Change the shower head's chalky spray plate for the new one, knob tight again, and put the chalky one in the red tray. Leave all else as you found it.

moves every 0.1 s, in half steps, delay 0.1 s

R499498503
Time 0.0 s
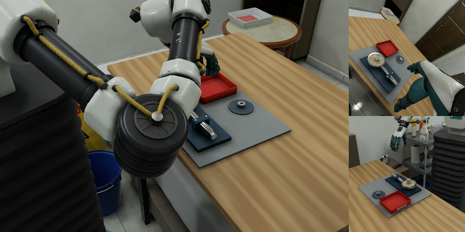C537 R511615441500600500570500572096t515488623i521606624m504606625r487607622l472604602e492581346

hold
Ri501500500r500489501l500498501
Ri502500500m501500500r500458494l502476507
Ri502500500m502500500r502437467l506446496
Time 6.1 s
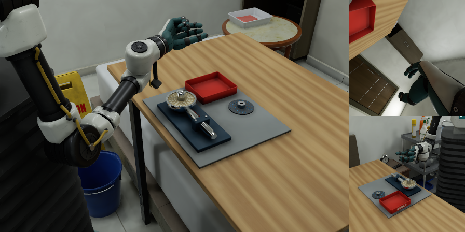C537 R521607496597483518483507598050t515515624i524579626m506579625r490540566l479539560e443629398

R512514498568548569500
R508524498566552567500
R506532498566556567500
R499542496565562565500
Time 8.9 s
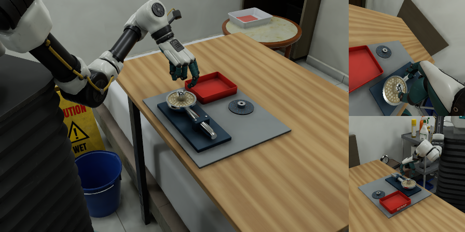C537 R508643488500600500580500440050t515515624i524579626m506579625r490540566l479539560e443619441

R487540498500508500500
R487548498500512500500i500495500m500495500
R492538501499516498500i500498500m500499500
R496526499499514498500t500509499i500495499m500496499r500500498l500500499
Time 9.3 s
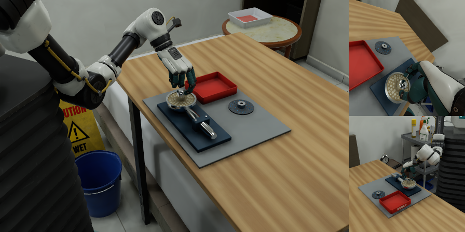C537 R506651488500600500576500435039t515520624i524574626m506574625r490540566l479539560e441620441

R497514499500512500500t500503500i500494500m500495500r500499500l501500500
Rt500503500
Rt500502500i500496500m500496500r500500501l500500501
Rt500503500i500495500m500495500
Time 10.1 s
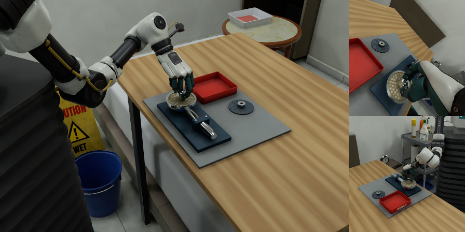C537 R506654488500600500572500431025t515526624i524567625m506566626r490540566l478539560e442620441

R497498499502388499500t502519494i499489497m500492496
R497496497502374499500t502521493i499489497m500490496r500500497l501501497
R497496499500374500500t502521493i498489497r500500497l501501497
R497496499501372497500r500500497
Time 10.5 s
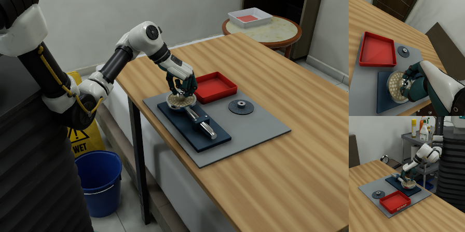C537 R506654487499600500599501488022t516528624i524565625m506565624r490540563l479539557e436627427

R497496499502374499500i498488497r500500497l500500498
R497496499502382499500r500500497l500500498
R498496501500386500500
R498496501500390500500t500520493i498488496r500501497l500501498
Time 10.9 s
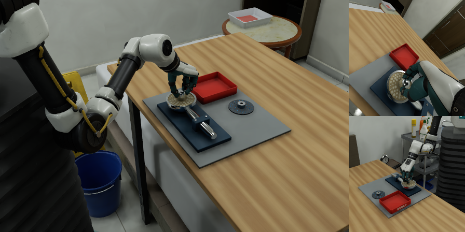C537 R506654487501600500567500574021t516529624i524565625m506565625r490540559l479540554e446629407

R498496501501392502500
R498496501501394502500
R497494499501392502500t502520493r499501499l500501499
R497494499499388503500
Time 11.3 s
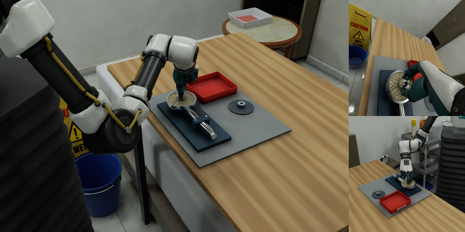C537 R506654487501600500497500600021t515529623i524565625m506565625r490541557l479541552e466621397

R498494501499386503500
R498494501501382502500r500502499
R498494501501380502500
R497494499501394502500t501514496i498493498m500494498r500501500
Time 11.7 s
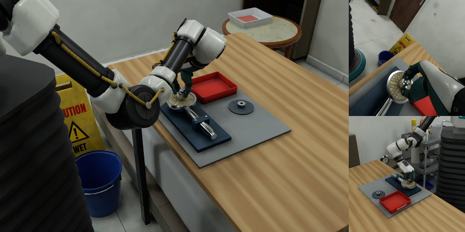C537 R506655488501600500434501575021t515528623i524565625m506565625r490542556l478542551e477614409

R496494499500438500500t500503500i500498500m500498500r500499500
R497494499500498500500t500499500i500502500m500502500
R497496497499558498500t499497500i500504500m500504500r500499500
R499496496499598498500t499497500i500504500m500505500
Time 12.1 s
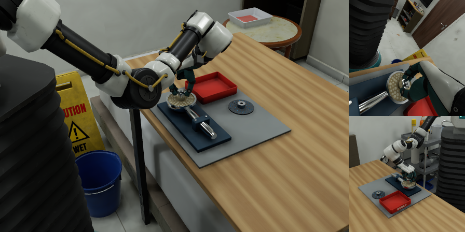C537 R506654488500600500410500544025t515526624i524566625m506566625r490542556l478542551e477610423

R497496497500614500500t500498500i500503500
R497496499500618500500i500502500r500499502l500499501
R496498501500618500500t500499500r500499504l500500502
R497498503502616499500i500501500m500501500l500499503
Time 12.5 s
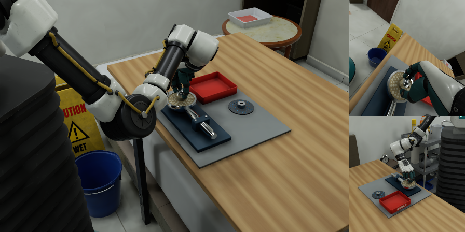C537 R506654487500600499467501594031t515524624i524570625m506570625r490541557l478541552e475616402

R497498503501614497500
R499496503501614497500i500501500r500500502l501497503
R498496501499612498500r500500502l501498503
R498496501499612498500l501499503
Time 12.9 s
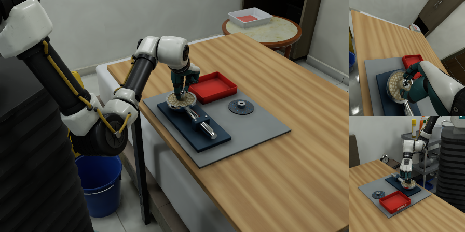C537 R506654487499600500535500594033t515523624i524571625m506571625r490541560l478540555e459624398

R499496503499612498500r500500502
R499498503499618496500r500500502l500500502
R498498501497624497500r500500502
R498496501497628499500r500500502l500500502
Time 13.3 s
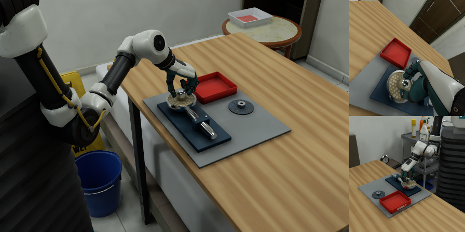C537 R506654487499600500595501532033t514523624i524571625m506571625r490541564l479539558e440629414

R499494503497628499500t501506500i500493500m500494500r500500502
R499496503497628499500t501502500i499499500m500499500
R498494501497618497500t501510498i499495499m500496499r500500499l500501499
R499494498497574497500t500503500i500499500m500495500r500500501l500501500
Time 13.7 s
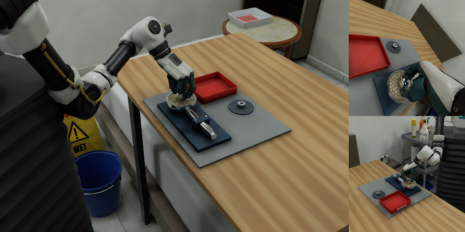C537 R506655488499600501585501447027t515526624i524568625m506568625r490541566l479539560e438624434

R497494499497530499500t500498500i500501500m500496500
Rt501503500i500499500m500499500r500500501
Rt502514497i499494499m500496498r500500497l501500498
Rt502517495i499493498m500495497
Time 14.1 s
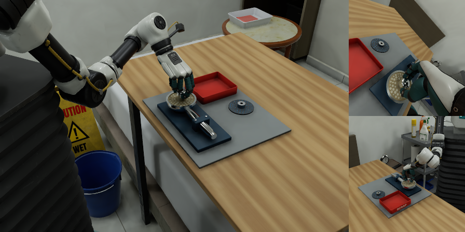C537 R506654487500600500571500429026t515526624i524568625m506566625r490540566l478540559e442620441

R500496500502468499500t501510498i499496499m500498499l501500497
R500496500502420499500t502510498i499495499m500497499r500500497l501500498
R499494498502384499500t502511497m500496499l500500498
R499494498502372499500t502513496i500494498m500495498r500500497l500500498
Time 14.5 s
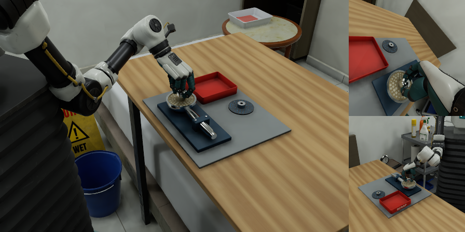C537 R506654488499600500590501457024t514528624i523567625m506566625r490540562l479540556e439623437

R500496500501372497500t502514496i500493498r500500497l500500498
R498496501501372497500t501515495i499492498m500495498l500501498
R498494501501376497500t501516495m500495498r500501497l500501498
R499494503502380499500t501513496i499494498m500496498l500501498
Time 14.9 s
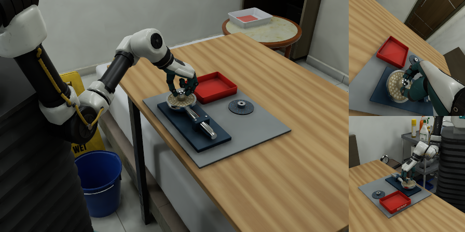C537 R506654487500600500590500544023t515529624i524567625m506566624r491540559l479540553e439629417

R499494503500388500500t501511497m500497499l500501498
R496494501500392500500t501513496i499493498m500496498r499501499
R496494501501394502500t501515495i499492498m500495498r499501499l500501499
R496494501501392502500
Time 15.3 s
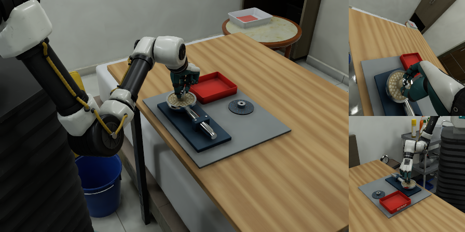C537 R507654487501600499541500591023t515529624i524567625m506566624r490541557l478541551e456626400

R496494501501390502500t502513496r500501499
R496494501501388502500t501511498i499493499m500495499
R494494502501386504500t502513497i499492499m500494499r500501499
R494494502501382502500t501510498i499493499m501496499
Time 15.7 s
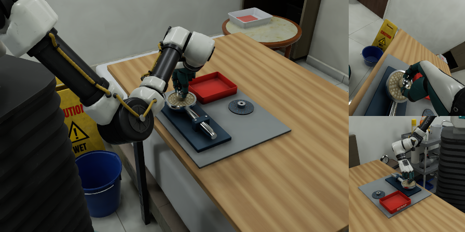C537 R507654487501600499467501594023t515529623i523567625m505566624r490542556l478542551e473617400

R496494499501380502500t502513496i499492498m501495498
R494494500501398502500t501508498i500496499m500497499
R493494498501444502500t500502500i500499500m499499500
R495494497500504500500t500499500i500502500m499502500
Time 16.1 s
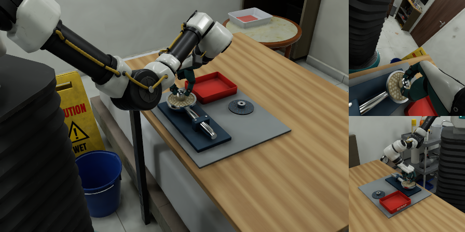C537 R507654488500600500408500538024t515527624i524567625m506565625r490543556l478542551e477611422

R496496495499564498500t499498500i500505500m500505500
R498496494499602498500t500498499i500505500m500505500
R497498497500616500500i500503500m500503500
R496498499500618500500t501498500r500498504l500499503
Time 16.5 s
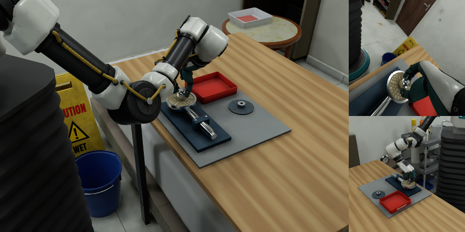C537 R507654487500600499427501568030t514525624i524571625m505569625r490543556l478542551e477613412

R496498501502616499500t500498500m501501500r500499503
R497496503501616497500r500498507l501498506
R497496503501614497500t500499500r500500504l500499503
R496496501501612497500r500500503l500500503
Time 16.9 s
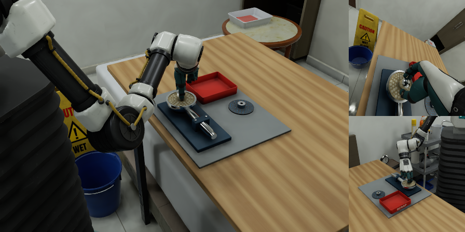C537 R506654487500600499498501600033t515523624i523571625m506571625r490541560l478541554e468620397

R496498501501612497500r500500502l500500502
R498496501499614498500r500500502
R498496501499614498500r500500502
R498496501499618498500r500500502l501500501
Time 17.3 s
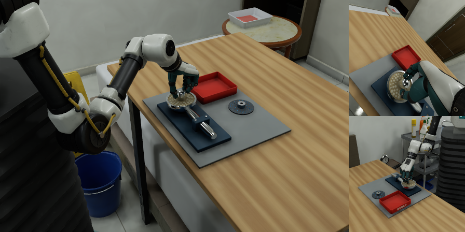C537 R506654487499600500576501565034t515523624i523571625m506571625r490541564l478540558e448628406

R499498503497624499500
R499496503497628499500r500499501l500499501
R499496503497628497500t500507500i500495500m500492500l500499501
R498496501497628497500t500510500m500490500
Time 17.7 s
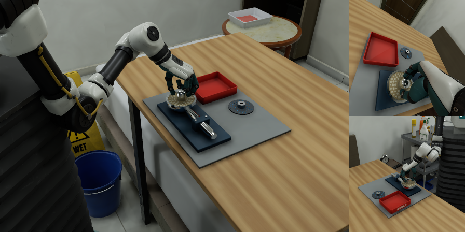C537 R506654488498600501599502486034t515523624i523571625m506571625r490540566l478539559e437627425

R498494501497614497500t500506500i500495500m500496500
R499492498497570497500t501498500i500494500m500501500
R499494498499526498500t502504499i500497499m500496498
R497494497t502511497i499496498m500492497r500500497l501500498
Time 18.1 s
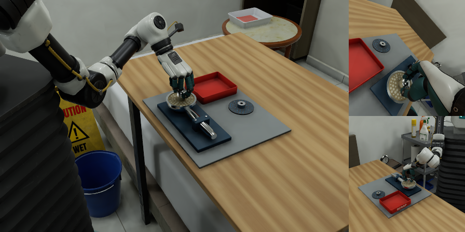C537 R506654488500600500572500430026t514526624i524566626m506567626r490540566l478539560e441620441

Rm500493498
Rt501514497i499495499r500500497l501501497
R497496499500464500500t501514496i499494499m499493498r500500497l501500497
R497496499500416500500t501515496r500500497
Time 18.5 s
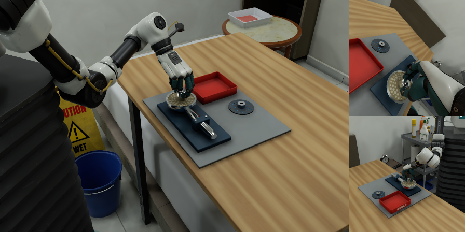C537 R506654488500600500573500431023t515528624i524566625m507566625r490540563l479539557e442620441

R497496499502384499500t500512497m500494498r500500497l500500498
R497496499502374499500r500500497l500500498
R499496498502372499500t500514496i499493498m500493497l500500498
R499496498501372497500t500516495i499492498m500492497r500501498l500501498
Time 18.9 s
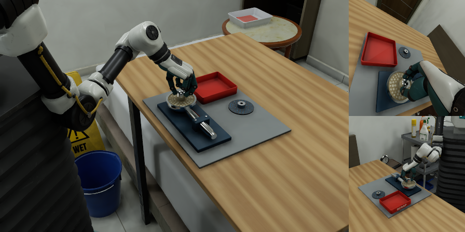C537 R506654487499600500600501503023t516528624i524566625m506566625r490540559l479539554e436627426

R497496499501376497500t499518495r500501498l500501498
R498494501502382499500
R498494501501388502500t499517495r499501499l500501499
R498494501501392502500
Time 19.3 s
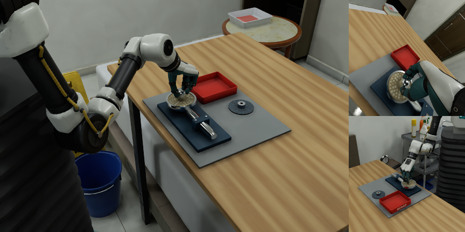C537 R506654487500600499564500577022t516529624i524566625m506566625r490541557l479540552e447629406

R498496501501392502500
R498496501501392502500m500491497r500502499l500501499
R498494501501392502500
R498494501501388502500
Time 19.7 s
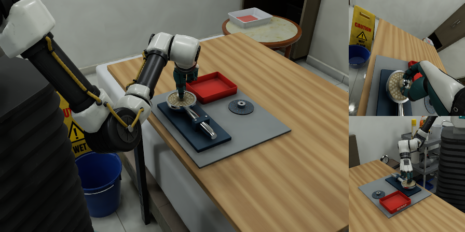C537 R506654487501600499503501600022t515529624i524566625m506566625r490542557l478541551e467621397

R498494501501386504500
R498494501501384502500
R498494501501380502500t499514496i499493498m500492497
R496494501501402502500t500508498i500496499m500496499
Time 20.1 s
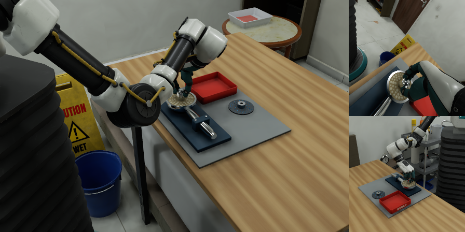C537 R507654487500600500431501572022t515529624i524566625m507566625r490543556l478542551e477613410

Rt500501500i500499500m500499500
R497494499499510498500t500499500i500502500m500502500
R497496497499568498500t499497500i500505500m500505500
R499496496499604498500t499496500i500506500m500506500r500499502l500499501
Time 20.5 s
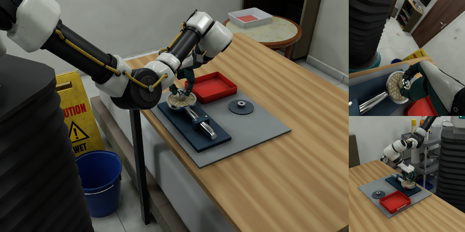C537 R507654488500600500412500547026t515526625i524567625m507567626r490543556l478542551e477610422

R497496497500616500500t500496500r500498504l500498504
R496498499500618500500i500501500m500502500r500499503l501497504
R496498501502616499500t501499500r500499506l501499505
R497498503501616497500
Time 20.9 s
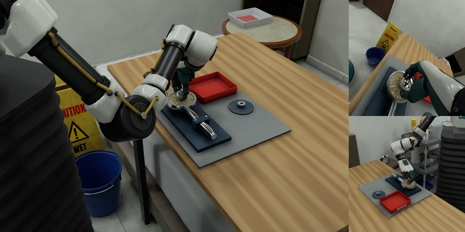C537 R506654487500600499470501596035t514522625i524572625m507572626r490541559l478539554e475616401

R497496503501614497500r500499504l500500503
R496496501501612497500r500500502
R498498501499612498500r500500502l500500502
R500498500499612498500r500500502
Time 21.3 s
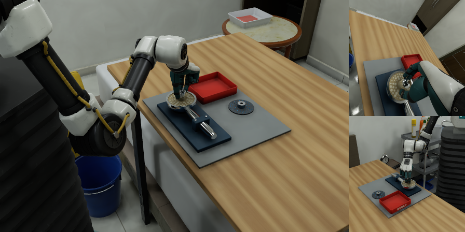C537 R506654487499600500547500588035t515522625i524571625m507572626r490540564l478539558e458625399

R501498502499614498500
R498498501497620499500l501500501
R498496501497624499500
R499496503497628497500
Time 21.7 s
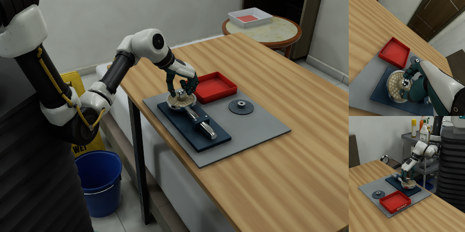C537 R506654487498600500596501527035t515522625i524571625m507572626r490540566l479539559e440629415

R499496503497628497500t500506500i500495500m500494500
R499496503497628499500
R498494501497610499500i500495500m500494500
R497492499497564499500t500505500i500499500
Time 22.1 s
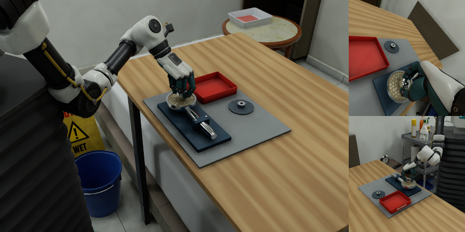C537 R506654488499600501583501444026t515526625i524567626m507567626r490540566l479539560e439623435

Rt501506498i499497499m499496498r500500499
Rt502513496i499494498m499493496r500500497l500500497
Rt502519494i498491498m499490496
R497496499499496498500r500500497
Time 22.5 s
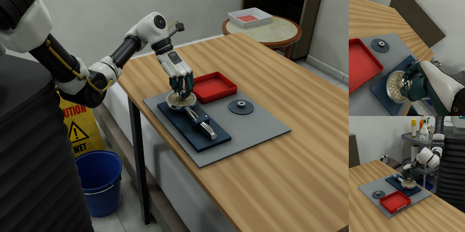C537 R506654488499600500571500430023t516528624i524566625m506566625r490540564l479539558e442620441

R497496499500460500500i499491498r500500497l501501498
R497496499500412500500r500500497l501501498
R497496499502382499500r500500497l501501498
R497496499502374499500r500500497l500500498
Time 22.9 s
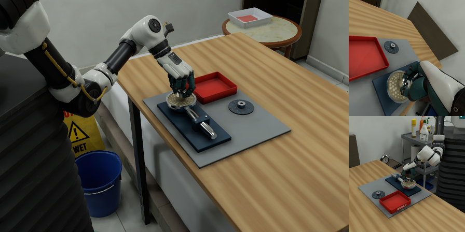C537 R506654488499600500592500462022t516529624i524566625m506565625r490540561l479540555e438623436

R499496498500372500500
R499496498500372500500i498491497r500501497l500500498
R498496501502376499500
R498494501502382499500
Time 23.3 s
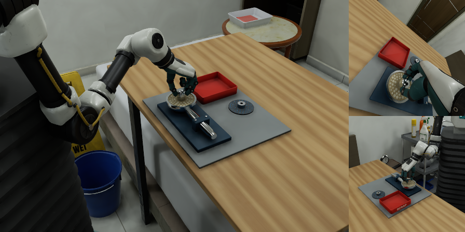C537 R506654487500600499588501548022t516528624i524565625m506565625r490541558l479540553e439629416

R497494499502388499500t500518495r499501499l500501499
R498494501501390502500
R498494501501392502500
R498494501501392502500t499517494r500502499l500501499
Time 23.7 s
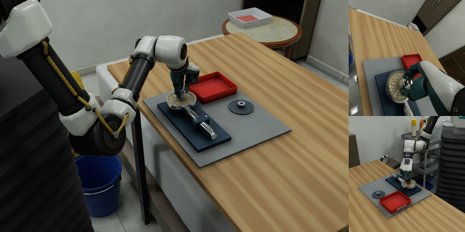C537 R506654487501600499528500596022t515529624i524566625m506565625r490542557l478541552e458625399

R498494501501392502500
R498494501501388502500
R498494501501384502500
R498494501501382502500
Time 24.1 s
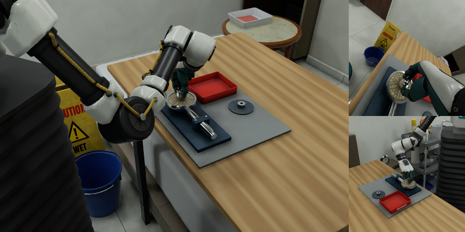C537 R506654487501600500454501589022t514529624i524565625m506565625r490543556l478542551e474616401

R498494501501380502500
R496492501501406502500t501509498i499496499m500496499
R496492501500456500500t500499500i500499500m500499500
R497494499499518498500t500498500i500502500m500502500
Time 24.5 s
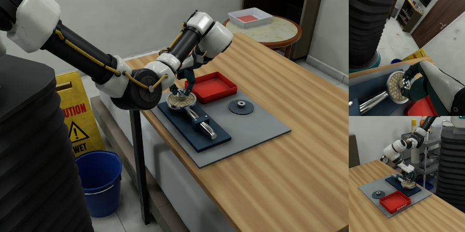C537 R506654488499600501407499537023t515527624i524565625m506565625r490543556l478542551e478610422

R499496496499574498500t499497500i500504500m500505500
R499496496497606499500t499497500i500505500m500505500
R497496497498616501500
R496498499500618500500t500498500i500501500m500502500r500498502l500499502
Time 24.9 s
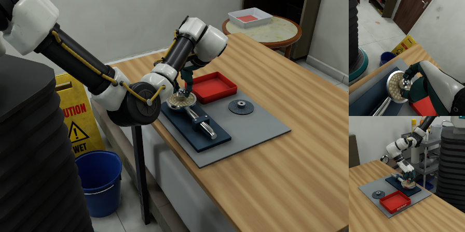C537 R507654487500600500429501571030t514524624i524569625m506569625r490543556l478542551e477613411

R496498501502616499500r500499504
R496498501502616499500t501499500i500501500r500498507l501498505
R496498501501612497500i500501500m501500500l501497504
R496498501499612498500r500500504l501498505
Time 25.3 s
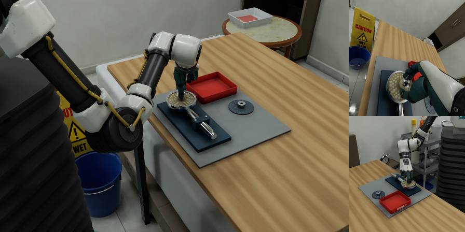C537 R506653487499600500503500600033t514523624i524571625m506571625r490542560l478541553e468620396

R498498501499612498500r500500502l500499504
R501498502499610498500r500500502l500500502
R498500501497612499500l500500501
R498498501497620499500r500500502
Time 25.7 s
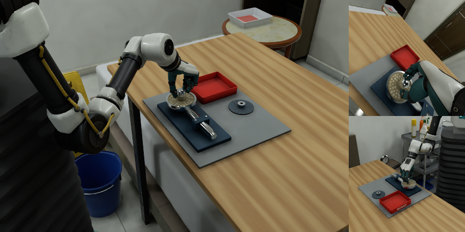C537 R506653487499600501578500563034t515522624i524571625m507571625r490541564l478539559e447628406

R498498501497626499500r500499501
R499496503496626499500
R497496503496626499500t500510500i500490500m500495500
R498496501497628499500
